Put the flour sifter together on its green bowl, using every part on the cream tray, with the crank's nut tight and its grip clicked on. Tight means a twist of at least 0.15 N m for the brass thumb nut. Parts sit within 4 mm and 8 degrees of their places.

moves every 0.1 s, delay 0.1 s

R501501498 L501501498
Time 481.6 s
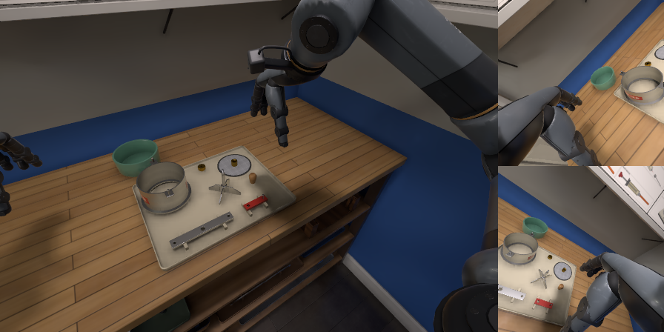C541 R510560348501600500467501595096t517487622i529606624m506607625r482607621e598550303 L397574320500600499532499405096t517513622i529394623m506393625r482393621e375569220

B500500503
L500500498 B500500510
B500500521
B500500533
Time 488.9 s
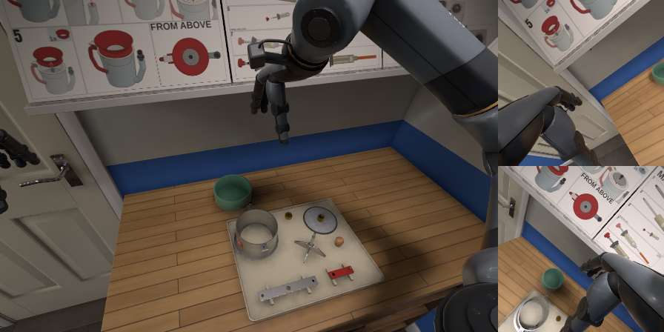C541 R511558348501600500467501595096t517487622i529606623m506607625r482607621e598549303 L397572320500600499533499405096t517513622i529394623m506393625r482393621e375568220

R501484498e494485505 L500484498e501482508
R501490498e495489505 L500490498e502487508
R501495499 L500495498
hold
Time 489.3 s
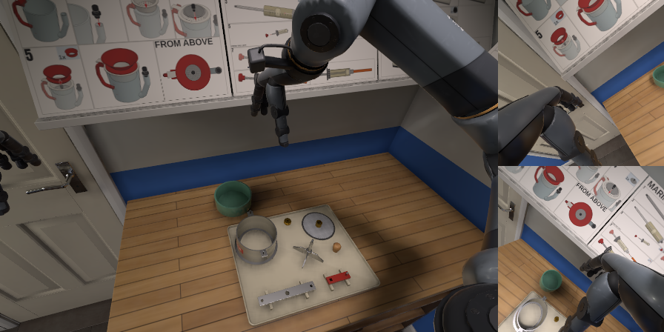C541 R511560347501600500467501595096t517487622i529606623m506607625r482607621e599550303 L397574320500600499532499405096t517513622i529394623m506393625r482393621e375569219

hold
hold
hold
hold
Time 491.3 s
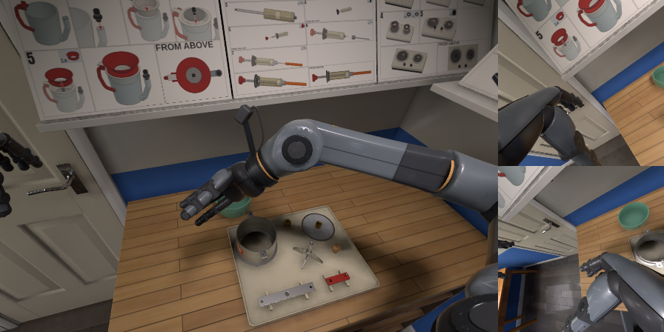C541 R472584312419519444477577560096t517487622i529606623m506607625r482607621e603565297 L398574320500600499532499405096t517513622i529394623m506393625r482393621e375569219

R488507497440532517500e501524491
R489498513443533517500e497524495
R491489526447532517500
R494489532449531518500
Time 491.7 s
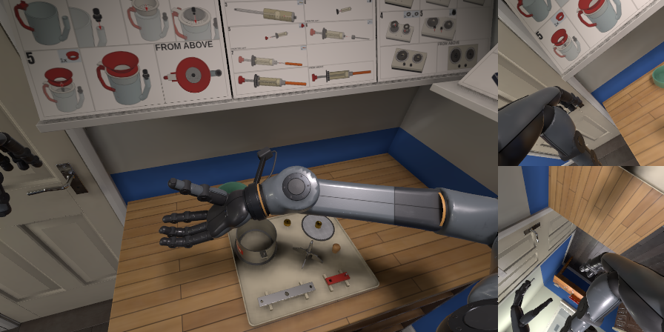C541 R465581316406465498465594494096t517487622i529606623m506607625r482607621e605573292 L398574320500600499532499405096t517513622i529394623m506393625r482393621e375569219

R500496534448531519500 L499501498
R506504533447530520500
R511512531446529522500e489522500
R515520527446529523500e489520500
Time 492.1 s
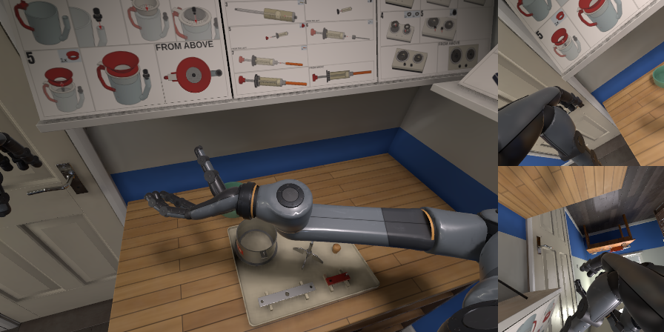C541 R467581333433468567429554455096t517487622i529606623m506607625r482607621e603580291 L398574320500600499532499405096t517513622i529394623m506393625r482393621e375569219

R518526522448529524500e489518500
R519532516450529524500e489517500
R520536511452529525500e488517500
R521539505455530525500e489516500
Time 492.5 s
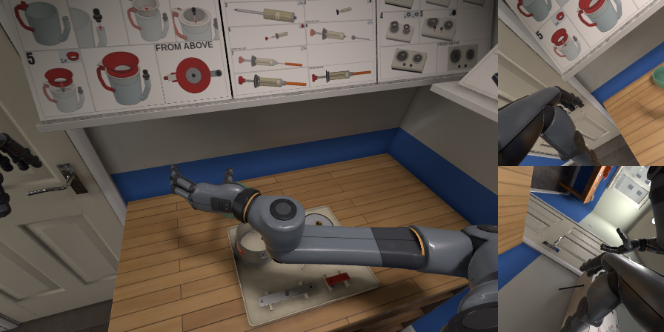C541 R476595344475519595403491476096t517487622i529606623m506607625r482607621e600588289 L397574320500600499533499405096t517513622i529394623m506393625r482393621e375569219

R521539499459530523500e489514500
R521539493462530522500e489514500
R520538489466530520500e489513500
R519536486469531518500e488513501
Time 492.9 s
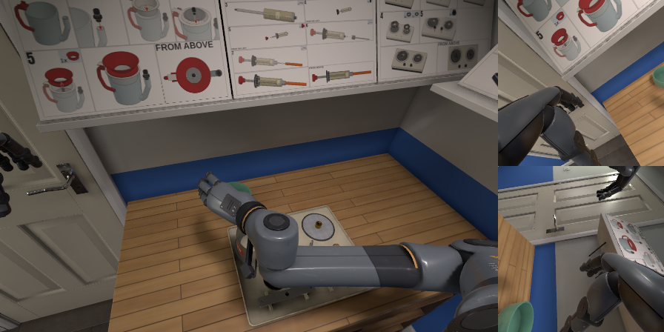C541 R486614343499568573416460536096t517487622i529606623m506607625r482607621e598594287 L398574320500600499532499405096t517513622i529394623m506393625r482393621e375569219

R519533483473530516500e489511500
R518530481477529514500e490510500
R517526481480527512500e490510500
R516523481483525509500e490509501
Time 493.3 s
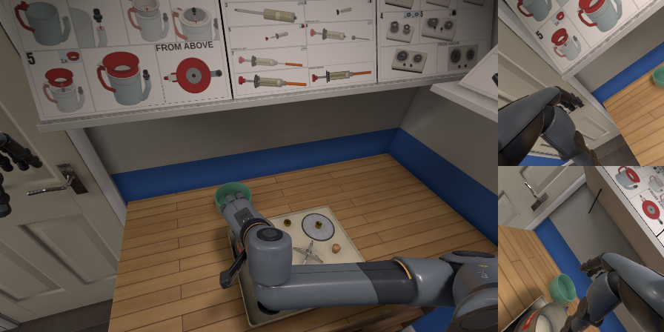C541 R494629335504592539453467582096t517487622i529606623m506607625r482607621e596599284 L397574320500600499533499405096t517513622i529394623m506393625r482393621e375569219

R515520482486523507500e490508502
R513517483489521505500e491507502
R511514484491518504500e491506502
R510510487493515503500e492505503
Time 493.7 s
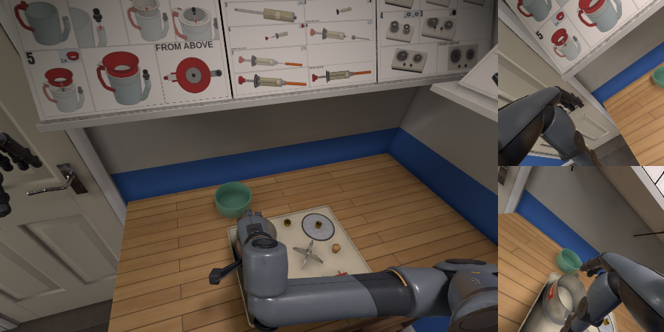C541 R500637326504598519487482597096t517487622i529606623m506607625r482607621e594602282 L397574320500600499533499405096t517513622i529394623m506393625r482393621e375569219

R509508489494512502500e493504503
R506506491496508501500e493503503
R504504494498505500500e494502504
R502503496499503500500e494502504
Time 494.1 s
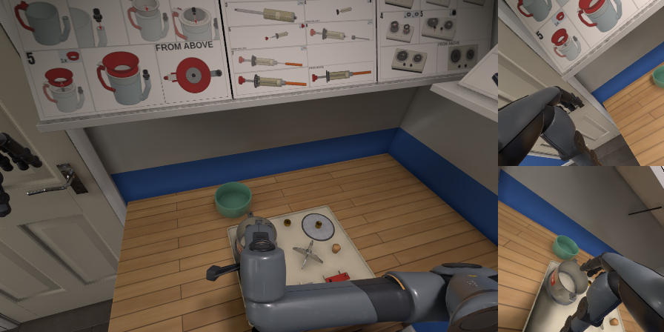C541 R504640322503599511504489599096t517487622i529606623m506607625r482607621e593604281 L397574320500600499532499405096t517513622i529394623m506393625r482393621e375569219

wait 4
R501501498
hold
R501501498
R501501498
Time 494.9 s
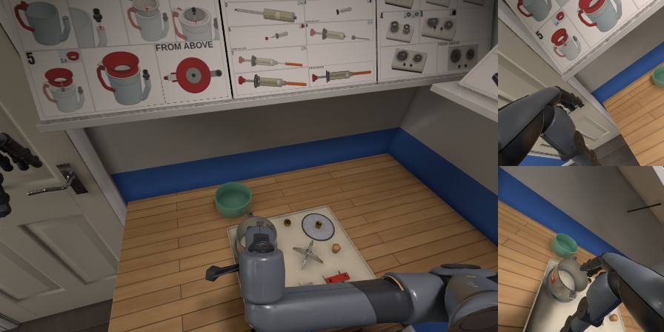C541 R504641321503599510506490599096t517487622i529606623m506607625r482607621e592604281 L398574320500600499532499405096t517513622i529394623m506393625r482393621e375569219

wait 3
Rr500495501
Rr502473499
Rr505441478
Rr504440453
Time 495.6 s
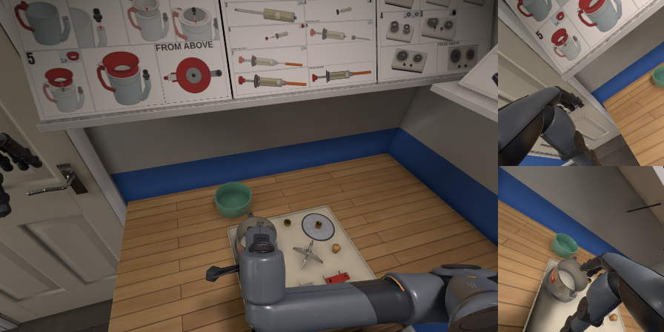C541 R504641321503599510506490599096t517487622i529606623m506607625r483599622e593604281 L398574320500600499532499405096t517513622i529394623m506393625r482393621e375569219

Rr502463448
hold
Rr500499490
Rr500500496
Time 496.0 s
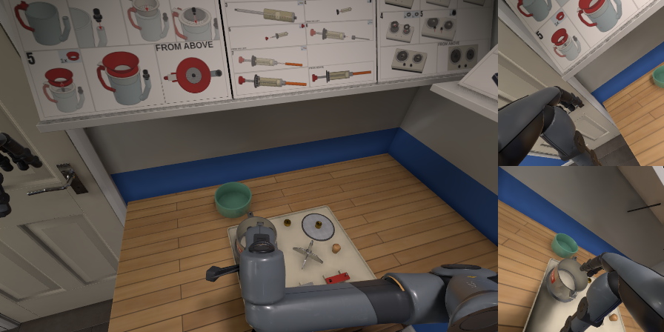C541 R504641321503599510506490599096t517487622i529606623m506607625r487540569e593604281 L398574320500600499532499405096t517513622i529394623m506393625r482393621e375569219

Rr500500498 Lt502499500i500499499
Lt527482503i501490496m500494499r500498500
Lt554453493i502481490m500481496r499489496
Lt558424474i504469478m500470490r498476488
Lt528410456i503472477m500464481r497473484
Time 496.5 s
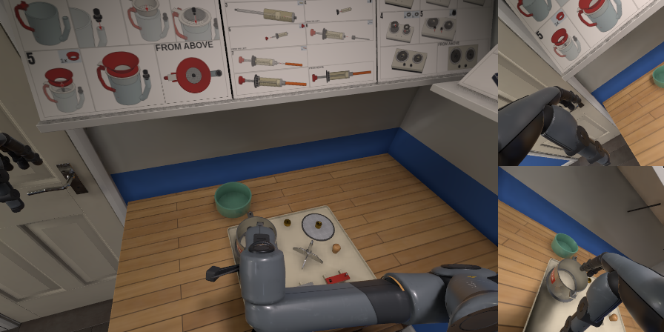C541 R504641321503599510506490599096t517487622i529606623m506607625r487540567e593604281 L397574320500600499533499405096t543498624i530385619m506386624r482390620e375569219

Lt493425458m500477485r497476482
Lm500487489
Lt484483491i500499499m500497497
Lt493499503i499506507m500514510r500503503
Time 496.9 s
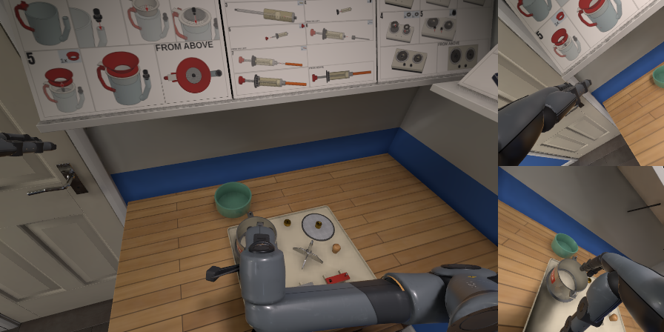C541 R504641321503599510506490599096t517487622i529606623m506607625r487540567e592604281 L397574320500600499533499405037t573409580i533358598m506353607r479362603e375569219

Lt492509512i498517515m500569518r504542521
Lt485516516i498521517m500604486r508590505
Lt477517514i497523516m500588450r508597461
Lt481514508i498516509m500544446r504563442
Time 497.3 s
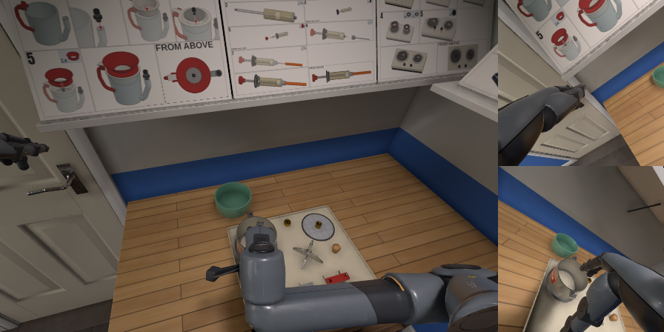C541 R504641321503599510506490599096t517487622i529606623m506607625r487540567e593604281 L398574320500600499532499405008t559405584i532368608m506392625r481381615e375569219

Li499512506m500509470
Lt494505501m500501492
Lm500500494r500499494
R501498499t500504501i500496501m500496500 L502503500501501500500t498501499m500499495
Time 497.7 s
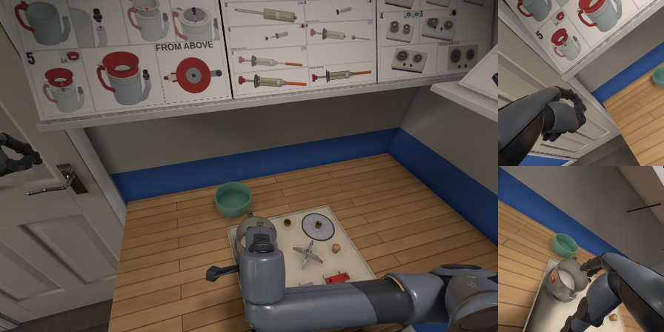C541 R504641321503599510506490599096t517487622i529606623m506607625r487540567e593604281 L398574320500600499533499405000t538421594i530389620m506460570r487463564e375569219

R500492501501502500500t500510502i499491501m500490500 L507508504502503500500t499501500
R499490504501504500500t500511502i499489501m500488500 L514514509503506500500r500500499
R497497509502507500500t500511501i499488500m500488500 L518519514505509500500
R495506515503510500500t500511500i499488500m500488500 L522524518507511499500
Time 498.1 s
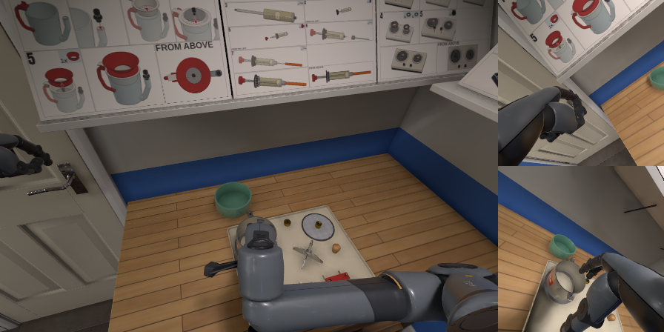C541 R504638323503599511509489599086t517495624i528597625m506598625r487540567e591605282 L401577323500600502528502404000t535423594i529390621m506460565r487463560e376571220

R494514519503512500500t500510500i499488500m500488500 L527529521508513499500
R494518520504514500500t500510500i499488500m500488500 L529532523509514499500
R495520520504514500500t500511500i500495500m500490500e473508510 L530533525509514499500
R495521517504512500500t500510500i500495500m500495500 L531533525509514499500
